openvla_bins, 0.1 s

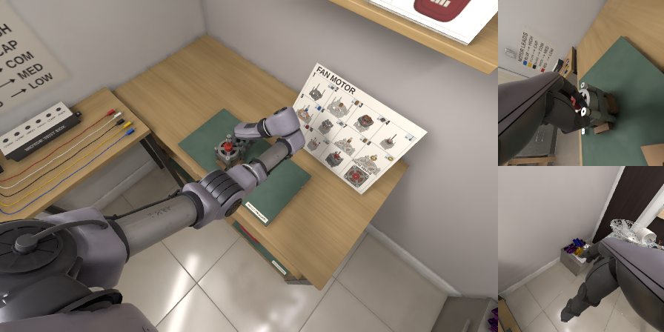R 430 385 463, 12 14 98, 94 32 -16, 96, tips 15 -12 123, 26 105 124, 5 106 125, -16 106 122, -40 102 103. L -29 -72 855, -28 64 71, 86 50 -11, 5, tips 15 -32 124, 22 -61 125, 5 -44 74, -11 -40 66, -27 -38 59. Base. Head 43 63. Camera 834, 0 -45 -89

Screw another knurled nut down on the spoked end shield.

128 128 128 128 128 128 255 128 128 128 128 128 128 128 128 128 128 128 128 128 128 128 127 128 128 127 133 139 0 129 122 126 128 133 126 128 128 127 128 128 126 128 128 126 128 128 128 128 128
